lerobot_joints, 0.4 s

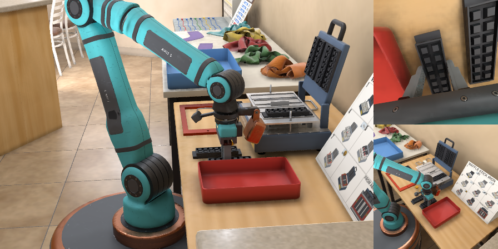R joints 14 -24 140 0 64 -39, 362 -77 19, 0 0 -100, -41 91 0, 42. Camera 764 -1367 639, -35 87 -35, 93 36 -3
{"j1.pos": 14.2, "j2.pos": -24.3, "j3.pos": 140.0, "j4.pos": -0.1, "j5.pos": 64.3, "j6.pos": -38.7, "grip.pos": 38}

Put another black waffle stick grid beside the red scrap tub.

{"j1.pos": 14.2, "j2.pos": -24.2, "j3.pos": 140.1, "j4.pos": -0.1, "j5.pos": 64.1, "j6.pos": -38.6, "grip.pos": 52}
